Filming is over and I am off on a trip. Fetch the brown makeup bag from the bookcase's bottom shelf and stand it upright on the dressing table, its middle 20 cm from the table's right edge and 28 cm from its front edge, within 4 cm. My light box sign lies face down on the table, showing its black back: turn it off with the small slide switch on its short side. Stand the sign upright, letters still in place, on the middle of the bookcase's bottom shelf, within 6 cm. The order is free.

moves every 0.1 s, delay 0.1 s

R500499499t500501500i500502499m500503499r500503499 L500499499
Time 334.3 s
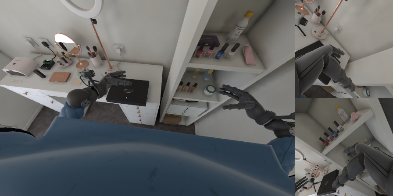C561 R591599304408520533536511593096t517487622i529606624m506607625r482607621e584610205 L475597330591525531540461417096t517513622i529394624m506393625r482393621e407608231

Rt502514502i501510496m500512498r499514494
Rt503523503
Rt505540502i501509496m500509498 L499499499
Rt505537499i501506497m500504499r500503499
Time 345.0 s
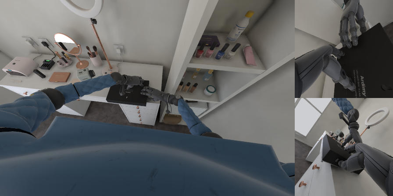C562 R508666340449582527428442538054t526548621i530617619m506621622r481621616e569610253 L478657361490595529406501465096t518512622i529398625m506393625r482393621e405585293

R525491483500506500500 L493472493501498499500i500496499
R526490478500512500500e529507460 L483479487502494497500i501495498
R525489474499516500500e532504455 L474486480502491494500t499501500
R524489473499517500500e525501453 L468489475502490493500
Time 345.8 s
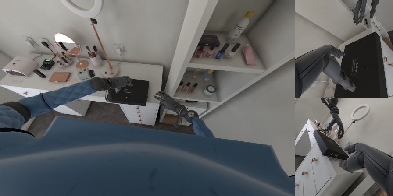C561 R530658323463583543449444565055t525548621i530617619m506621622r481621616e587612216 L458645347497595531418516445096t517513622i529398625m506393625r482393621e380580270

R530498481499517499500 L464502473500489493500
R531501483498517499500 L464505473499489494500
R533505486498517499500 L465507474499489494500
R535509489498517499500 L465508473500489494500
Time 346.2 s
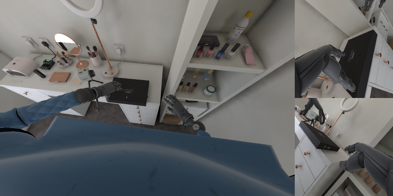C561 R545658315476584549467446578055t525548621i530617619m506621622r481621616e580610201 L442646335502595531431523432096t517513622i529398625m506393625r482393621e371575254

R537513492498518499500 L466509473500489494500
R539518494498518499500 L466510472500490494500
R539522497499517498500 L465510472500490494500
R539525498499517498500 L465509472500489494500
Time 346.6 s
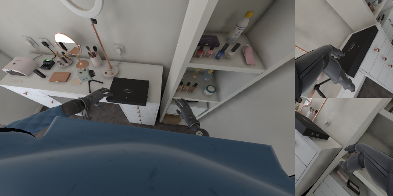C561 R562665312491586551489449585055t525548621i530617619m506621622r481621616e574609197 L427650324506595532445530422096t517513622i529398625m506393625r482393621e370574234

R538525498499518498500 L465508472500489494500
R535524496500518499500 L465508472501489494500
R530520495501516499500e501502506 L468507475501490494500
R525514495501513499500e502501505 L474505479501492495500
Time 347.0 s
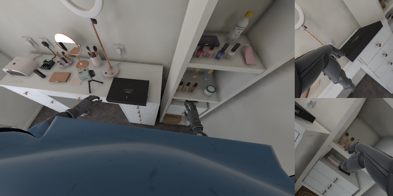C561 R578676311506586551511449585055t524547621i530617619m506621622r481621616e572611199 L411654312511593534461535415096t517513622i529398625m506393625r482393621e375573216

R516509496500508499500e499501503 L483502486501495496500
R506503498500504500500e498501501 L493501493500497498500
R501500500500501500500e498501500 L500499499500499500500
Re498500500
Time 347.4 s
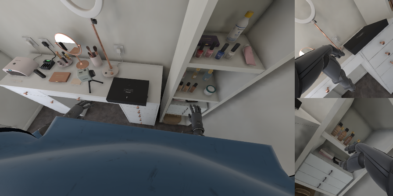C561 R584679310511586550519448583055t524548621i530617619m506621622r481621616e572611200 L405655307513593535469538413096t517513622i529398625m506393625r482393621e376573212

L501499500
hold
hold
hold
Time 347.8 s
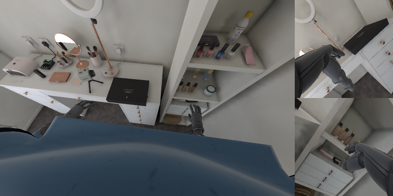C561 R584679310512586550519448584055t524547621i530617619m506621622r481621616e572611200 L405655308513593536469538413096t517513622i529398625m506393625r482393621e376573212

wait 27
R501500499 L501500499
R501503499e498504500 L501502499e500503500
R501507500e496508500 L501506500e500506501
R500510500e496511500 L500509500e500510501
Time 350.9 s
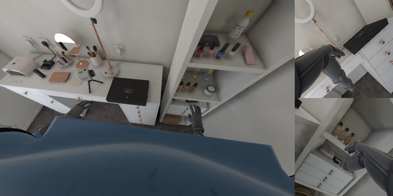C561 R584680310511586550519448584055t524547621i530617619m506621622r481621616e571611200 L405655307513593536469538413096t517513622i529398625m506393625r482393621e376573212

R500512500e497513500 L500512500e500512501
R500515499e497516500 L501515499e500515501
R501519499e498518500 L501518499e501518501
R501522499e500520501 L501521499e502520501
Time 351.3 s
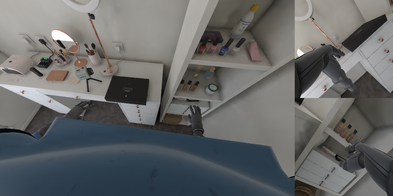C561 R583680308512586550519448584055t524547621i530617619m506621622r481621616e570611199 L405656306513593535469538413096t517513622i529398625m506393625r482393621e376573211

R501524500e502520503 L500523500e502522502
R500523500e503520503 L500523500e502522502
R500521500e502520501 L500521499e502520501
R501520499e499520500 L501519499499500500500e501519501
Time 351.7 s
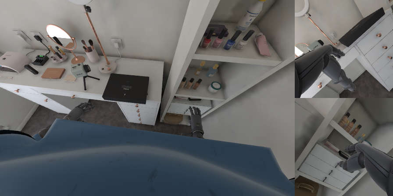C561 R583681306511586550519448584055t524547621i530617619m506621622r481621616e571611198 L404657304513593535469538413096t517513622i529398625m506393625r482393621e377573209

R501520499e499520501 L501519499e501519501
R500520499e499519501 L500520499e501519501
R500518499e499519500 L500518499e501518501
R500518500e499519500 L501518500e501518501
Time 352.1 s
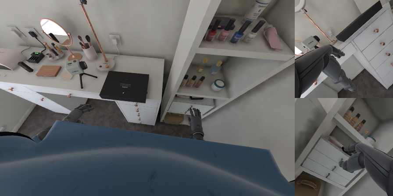C561 R583681304512586550519448584055t524548621i530617619m506621622r481621616e570610196 L404657301513593535469537412096t517513622i529398625m506393625r482393621e377572207

R500521499e500519501 L501520499e502519502
R501520499e500519501 L501519499e502519501
R501520499e501519501 L500519499e502519501
R500520499e500519501 L500519500e501518502
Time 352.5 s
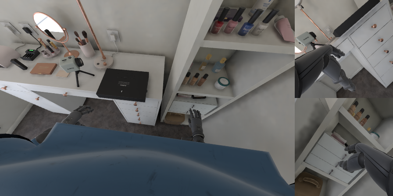C561 R582682301512586550519448584055t524547621i530617619m506621622r481621616e570609193 L404657298513593535469537412096t517513622i529398625m506393625r482393621e377571205

R500518500e500519501 L500518500e501518502
R501520500e501519501 L501519500e502519502
R501520499e501519501 L501520499e502519502
R500519499e500518501 L501519499e502518502
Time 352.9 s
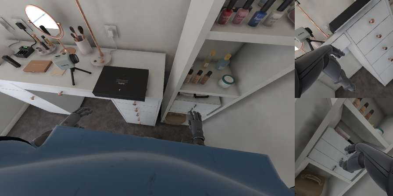C561 R582681297512586550519448584055t524547621i530617619m506621622r481621616e569608190 L403657295513593535469537412096t517513622i529398625m506393625r482393621e377570203

R500518499e500518501 L500518499e502517502
R500520499499500500500e501518502 L500520499e502518502
R500519499e500518501 L500518499e502517502
R500519500e501518502 L501518499e502517502
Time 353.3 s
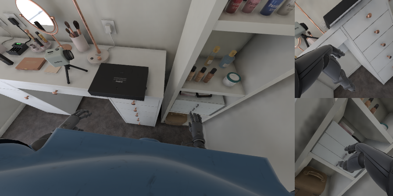C561 R581681293512586549519449584055t524547621i530617619m506621622r481621616e569607187 L403657291513593535469537412096t517513622i529398625m506393625r482393621e378569200

R500519499e501518502 L501518499e502517502
R501519499e501518502 L500518499e502517502
R501520499e501518502 L500519499e503518503
R500519500e501518502 L500519499e503518503
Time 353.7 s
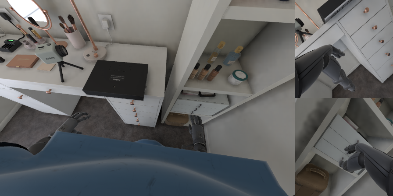C561 R581681289512586549519449584055t524547621i530617619m506621622r481621616e569606184 L402657287513593535469537412096t517513622i529398625m506393625r482393621e378567196

R500519500e501518502 L500519500e503518503
R500520499e501518502 L500520500e503518503
R501520499e501518503 L500520499e503518504
R501518500e500517502 L500518499e502516503
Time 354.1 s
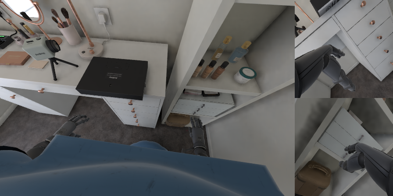C561 R580681284512586549519449584055t524547621i530617619m506621622r481621616e569604180 L401656282513593535469537412096t517513622i529398625m506393625r482393621e379566193

R500518500e501517503 L501518499e503517503
R500519499e501517503 L501518500e503517504
R500518499e501517502 L500518500e503516504
R501519500e501518503 L500519500e503517504
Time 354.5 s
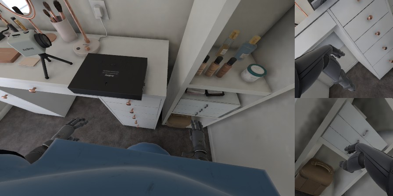C561 R579680280512586549519449584055t524547621i530617619m506621622r481621616e568603176 L401656277513593535469537412096t517513622i529398625m506393625r482393621e380564190

R500520499e501518503 L500519499e503517504
R500519500e501518503 L501519499e503517504
R500520500e501518504 L501520499e504518504
R501519500501500500500e501517504 L500519500e504518504
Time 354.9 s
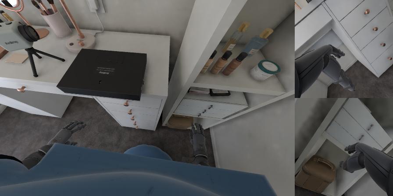C561 R579679274512586549519449584055t524547621i530617619m506621622r481621616e568600172 L400655272513593534469537412096t517513622i529398625m506393625r482393621e380561186

R501517500e500516503 L500516500e503515504
R500514500e499515501 L500514500e502513504
R500511500e499512500 L500511500e502510503
R500507499e499508501 L501507499501500500500e502507502
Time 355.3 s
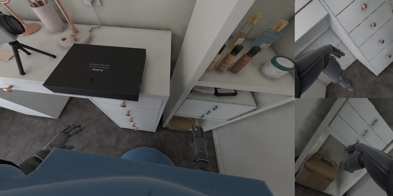C562 R578677269512586550519449584055t524547621i530617619m506621622r481621616e567598167 L399653267513593535469537412096t517513622i529398625m506393625r482393621e381558182

R500504500e499505502 L501503499
Re499503502
hold
hold
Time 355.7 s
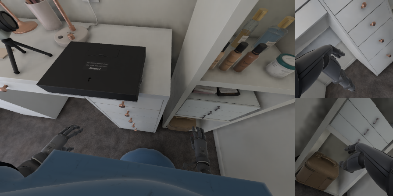C562 R578676268512586550519449584055t524547621i530617619m506621622r481621616e567597167 L399652266513593535469538413096t517513622i529398625m506393625r482393621e381558181

hold
L500500500
R500505499e497504501 L500505499e500504502
R500513498e495511503 L500512498499500500500e501510504
R500521498e495516504 L500519499e502515506
R501523499e496518506 L500522500e503519507
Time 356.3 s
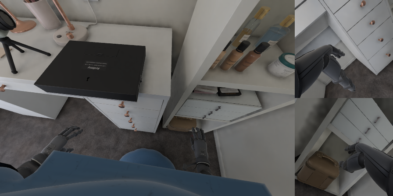C561 R577677266512586550519449584055t524547621i530617619m506621622r481621616e565598166 L399653263513593534469537412096t517513622i529398625m506393625r482393621e381558181

R501522500e497518506 L500522500e503519507
R500517500e497516504 L501517500e503516506
R500509501e496512502 L501510500501500500500e503510503
R500501501501500500500e497505501
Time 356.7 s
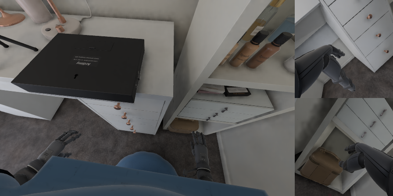C562 R577676260512586550519449584055t524547621i530617619m506621622r481621616e562594161 L398652258513593534469537412096t517513622i529398625m506393625r482393621e382555177

hold
hold
hold
hold
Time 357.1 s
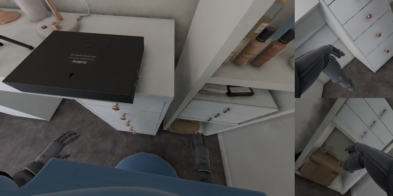C562 R577675260512585551519448583055t524547621i530617619m506621622r481621616e562594161 L398651257513593535469538413096t517513622i529398625m506393625r482393621e382554177

hold
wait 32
R501504508500499500500
R501509517
R501513525499498501500
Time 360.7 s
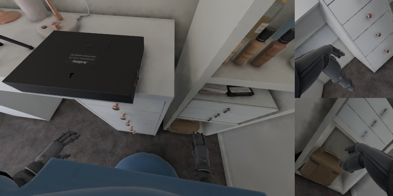C562 R577677262511585551518448584055t524547621i530617619m506621622r481621616e563596164 L398651257513593535469537413096t517513622i529398625m506393625r482393621e382554177

R500515529498497501500
R501516531499497500500
R500517531499497500500
R501516531499497500500
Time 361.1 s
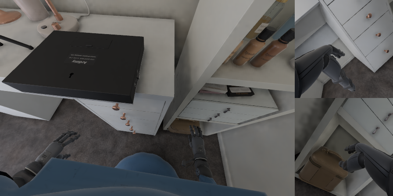C562 R577684275509586550515450585055t524547621i530617619m506621622r481621616e567604176 L398651257513593535469537413096t517513622i529398625m506393625r482393621e382554177

R501515530499498500500
R501513525499498501500
R500510519499498501500
R500505510
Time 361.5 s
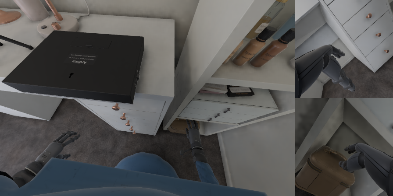C562 R577691287506587548512451586055t524547621i530617619m506621622r481621616e570609188 L398651257513593535469537413096t517513622i529398625m506393625r482393621e382554177

hold
hold
hold
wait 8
R501500507
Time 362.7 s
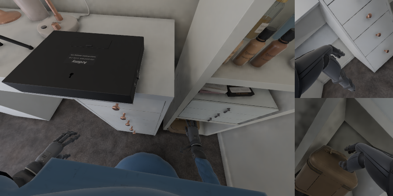C562 R577692289506587548512452587055t524547621i530617619m506621622r481621616e570609189 L398651257513593535469537413096t517513622i529398625m506393625r482393621e382554177

R502501514
R502501521500501500500
R502501524
R502501522
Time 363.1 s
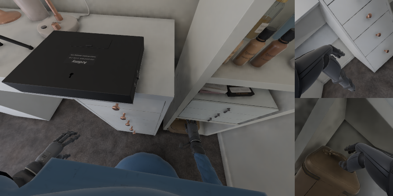C562 R578693297507587548513452587055t524547621i530617619m506621622r481621616e570611197 L398651257513593535469537413096t517513622i529398625m506393625r482393621e382554177

R501501516
R501500512
R501499511
R501498510
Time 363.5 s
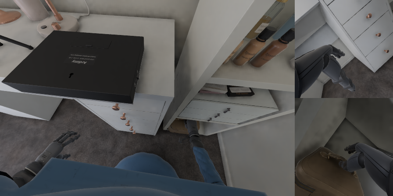C562 R579694303507588548513452587055t524547621i530617619m506621622r481621616e570612203 L398651257513593535469537413096t517513622i529398625m506393625r482393621e382554177

R501499509
R501502506
R501504503
R500504500
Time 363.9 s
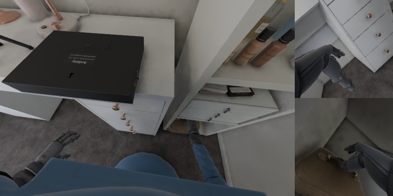C562 R579695306507588548513452587055t524547621i530617619m506621622r481621616e571612206 L398651257513593535469537413096t517513622i529398625m506393625r482393621e382554176

R500503500
hold
hold
R500499500
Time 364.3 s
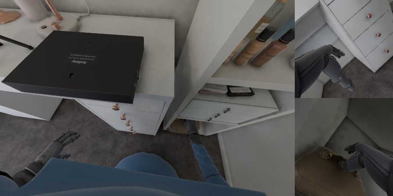C562 R579696306507588548513452587055t524547621i530617619m506621622r481621616e571613208 L398651257513593535469537413096t517513622i529398625m506393625r482393621e382554176

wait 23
Rt492494503i499487506m500484503r502484505
Rt492495502i498485506m500481502r502481505
hold
Ri499495501m500494500r501492501
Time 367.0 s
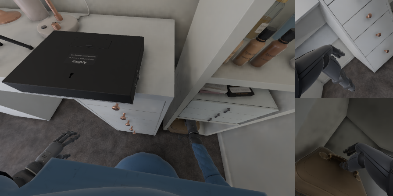C562 R579696307507587548513451587040t518546622i528600625m506603624r482603621e571613208 L398651257513593535469537413096t517513622i529398625m506393625r482393621e382554177

Ri500497499m500494500r501494500
Rm500494500r501494500
Ri500500499r501494500
Ri500498499m500494500r501494500
